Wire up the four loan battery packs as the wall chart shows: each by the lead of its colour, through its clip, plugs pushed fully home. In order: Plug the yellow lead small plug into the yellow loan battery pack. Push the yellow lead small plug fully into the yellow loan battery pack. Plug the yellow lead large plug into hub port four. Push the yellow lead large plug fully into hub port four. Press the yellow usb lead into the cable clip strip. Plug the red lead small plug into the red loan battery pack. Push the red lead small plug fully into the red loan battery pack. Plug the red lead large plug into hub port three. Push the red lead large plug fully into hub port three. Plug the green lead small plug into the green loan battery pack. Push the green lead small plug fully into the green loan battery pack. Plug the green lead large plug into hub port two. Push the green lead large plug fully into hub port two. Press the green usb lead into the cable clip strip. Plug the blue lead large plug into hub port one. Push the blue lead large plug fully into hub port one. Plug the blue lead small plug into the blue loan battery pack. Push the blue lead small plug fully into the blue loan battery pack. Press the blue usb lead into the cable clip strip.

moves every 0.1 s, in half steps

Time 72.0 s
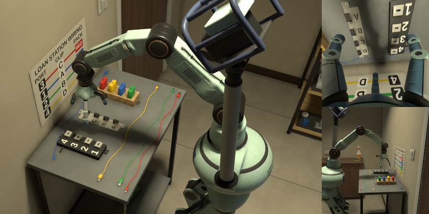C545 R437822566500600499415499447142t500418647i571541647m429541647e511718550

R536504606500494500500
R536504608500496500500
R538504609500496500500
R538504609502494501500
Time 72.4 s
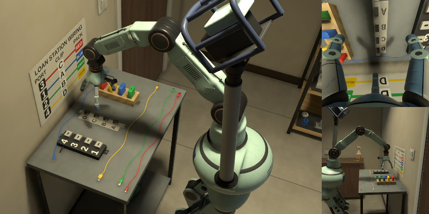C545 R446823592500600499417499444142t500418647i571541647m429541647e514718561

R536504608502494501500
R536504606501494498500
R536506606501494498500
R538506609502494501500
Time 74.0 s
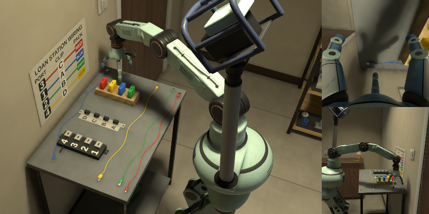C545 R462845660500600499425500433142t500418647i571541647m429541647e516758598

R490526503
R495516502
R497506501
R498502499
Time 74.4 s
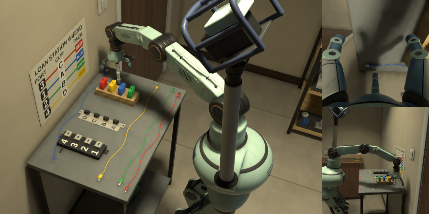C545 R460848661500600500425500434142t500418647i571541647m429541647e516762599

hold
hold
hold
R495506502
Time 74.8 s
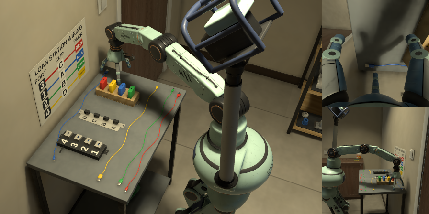C545 R460848661500600500425500434142t500418647i571541647m429541647e515762599

R492514506
R495520502
R497520501
hold
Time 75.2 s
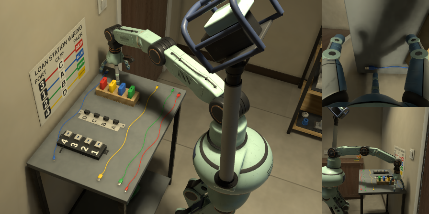C545 R459852662500600500425500434142t500418647i571541647m429541647e515767600

R500504500
hold
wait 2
R500502500
R500504500
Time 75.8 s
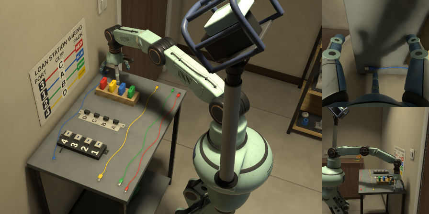C545 R459853662500600500425500434142t500418647i571541647m429541647e515768600

R500506500
R500506500
R500506500
R500506500
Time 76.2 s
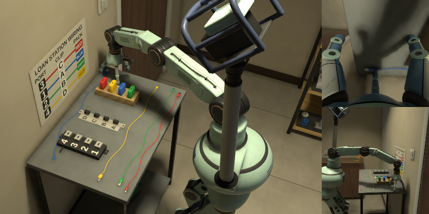C545 R459854662500600500425500434142t500418647i571541647m429541647e515769600

R500508500
R500508500
R500498500
hold
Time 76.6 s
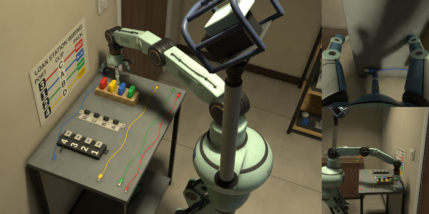C545 R459854662499600500425499434142t500418647i571541647m429541647e515769600

Rm501499500
hold
hold
hold
R505500498
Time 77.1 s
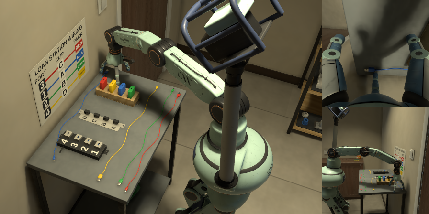C545 R459854662500600500425500434142t500418647i571541647m429541647e515769600

R513500494
R520500492
R525498490
R530500487
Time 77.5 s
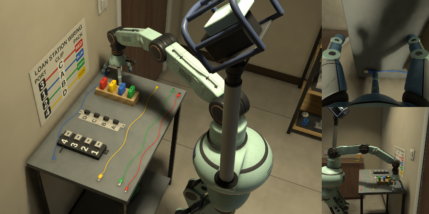C545 R463854660500600500425499434142t500418647i571541647m429541646e516761599

R538500484
R541500481
R539498480
R535498480
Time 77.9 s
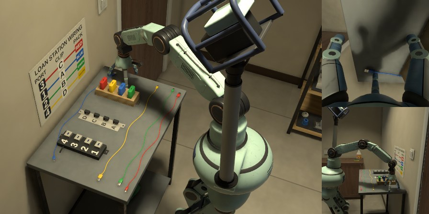C545 R471854656499600500425499434142t500418647i571541647m429541646e519750598

R530500481
R522500487
R515498493
R505494498
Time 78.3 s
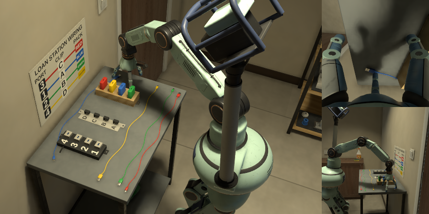C545 R476854653500600500425500433142t500418647i571541647m429541647e521744596

R496486501
R495464502
R497446501
R500460500
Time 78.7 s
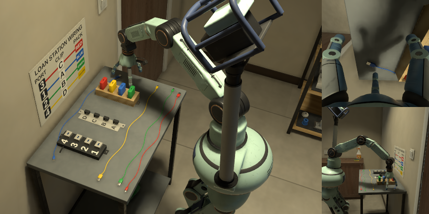C545 R475847653500600500425500433142t500418647i571541647m429541647e522740595

hold
hold
hold
hold
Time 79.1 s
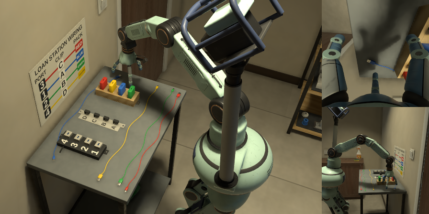C545 R475845653500600500425500433142t500418647i571541647m429541647e522739595

R500484500t500512500i490494500m510494500
R502472501500502500500
R509474499503510499500t500511500i490495500m509495500
R516484497503518499500t500507499i491495499m509495499
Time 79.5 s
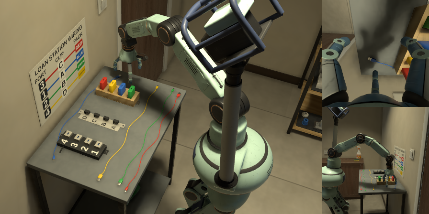C545 R476841653500600501423500436125t500430647i561535647m439535647e523736594

R527488495503534499500t500506500i490494500m509495500
R541490493504550499500t500505500i490494500m510495500
R548492492505558498500t500506500i490494500m510494500
R548494492505560498500t500507500i490494500m510494500
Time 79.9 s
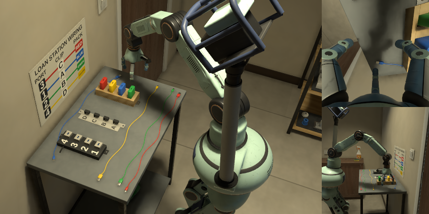C545 R484839652501600503406502465103t500437647i549529647m450529647e527729592

R547498493506560500500t500508500i490494500m510494500
R547498493506560500500t500508500i490494497m510494498
R548498492506558500500t500508500i490494493m510494494
R550498492506558500500t500508500i490494490m510494490
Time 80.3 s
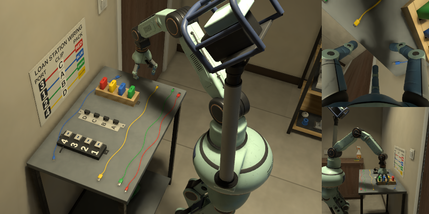C545 R495838650503600507401502510076t500447647i537521644m463521645e531723589

R547498493506558502500t500508500i489494489m511494488
R547500493508560503500t500512494i490494492m510494491
R548504492508558503500t500512491i491495496m509495496
R548508492508558503500t500511488i492495498m509495498
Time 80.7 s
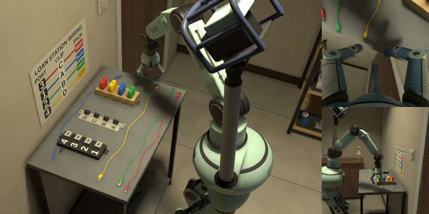C545 R504838649504599511412499547052t500458644i526515633m474515633e535718588

R543514494508552503500t500512491i489494500m511494500
R538522494506546502500t500510495i495497500m505497500
R525522496504530501500t500508498i495498500m505497500
R511520498502514501500t500505499i497498499
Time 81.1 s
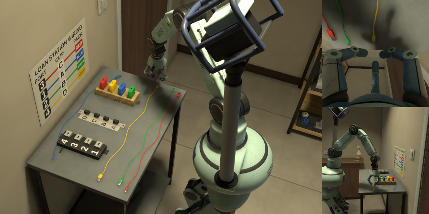C545 R513843647506599514436493577027t500473633i516509633m484509633e537717588

R504522499t500504500
R503528499t500508500
R500528500500500500500t500506500
R500524500t500506500
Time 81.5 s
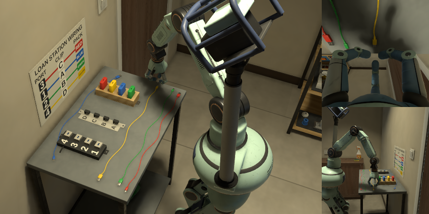C545 R514848647506599514438493578019t500481633i514508632m486508633e536720590

R500516500t500501499i497499499m503498499
R500508500t500504497i492496496m508495495
Rt500501500i500500501m501500500
Rm498501501
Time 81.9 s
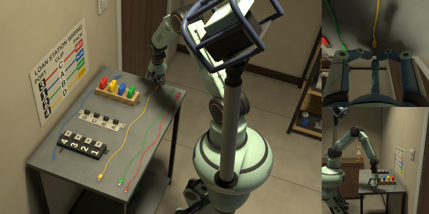C545 R514850647506599514438493578009t500484631i509506630m490505630e535721591

hold
hold
R498516489i501501500
R497530478
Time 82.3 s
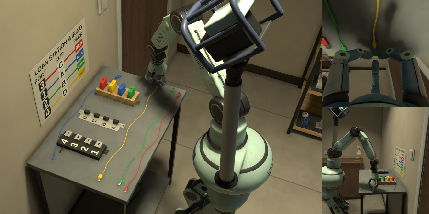C545 R514851647506599514438493578015t500484633i513507633m487508632e535722591

R498530482
R498522493
R500514500
R500510500
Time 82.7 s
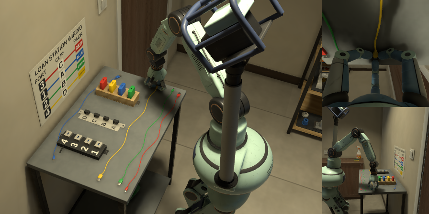C545 R513857644506599514438493578016t500484633i514508633m487508632e533724592

hold
R500502500
hold
hold
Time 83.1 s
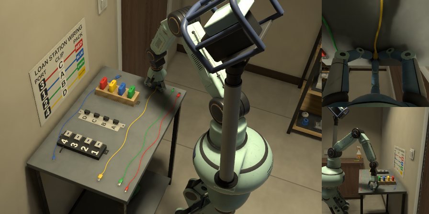C545 R513857644506599514438493578016t500484633i513508632m487508632e533724593

R500502500
Rt500505500i496497500m504498500
R500502500500502500500t500502499i498498499m503499499
Rt500503499i496498498m504498498
R500504500500500500500t500502498
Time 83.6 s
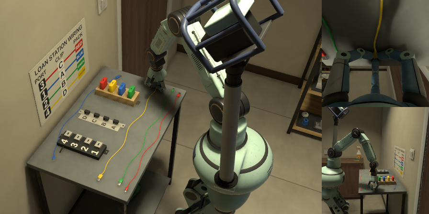C545 R513857644506599514439493579012t500486632i512507632m488507633e533725593

hold
R500502500
Ri498498498
hold
Rt500501499i499498499m502499499
Rt500501500i499500500m501500500
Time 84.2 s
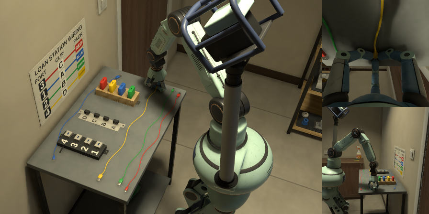C545 R513858644506599514438493578012t500486632i512508632m488507632e533725593

R500498500t500499500i501501500m499501500
R500490500
R501480504
R504474512m499500500
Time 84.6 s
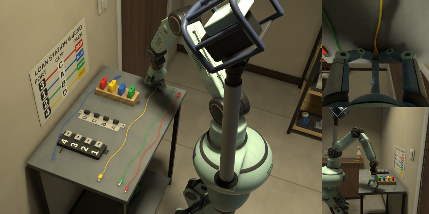C545 R514855645506599514438493578014t500485632i512508632m487508632e533723592

R508474520t500499500m499500500
R505482515i501500500
R504490508i501500501
Rt500500501
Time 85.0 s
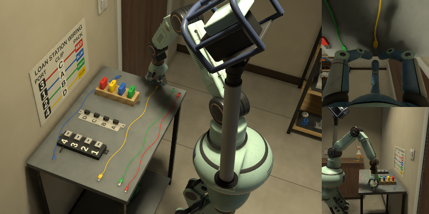C545 R515851647506599514438493578016t500484632i513508632m487508632e535721592

hold
hold
R496512488500502500500
R491522478
R493522483
